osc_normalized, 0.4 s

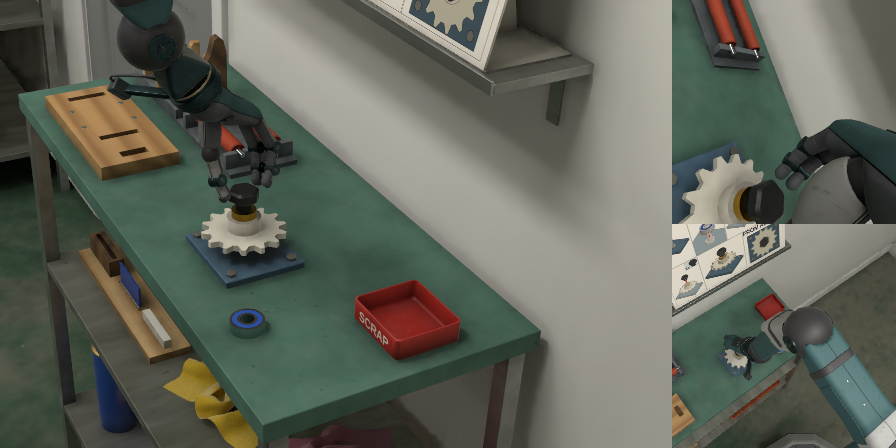R 605 63 105, 7 -27 -96, 88 48 -7, 49, tips 15 15 125, 21 79 125, 4 79 126. Camera 244 -1117 789, 33 79 -52, 93 -37 3

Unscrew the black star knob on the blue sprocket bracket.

[0.007, -0.005, 0.050, 0.247, -0.013, -0.345, -0.01, 0.000, 0.000, 0.000, 0.000, 0.000, 0.000, 0.000, -0.006, 0.000]
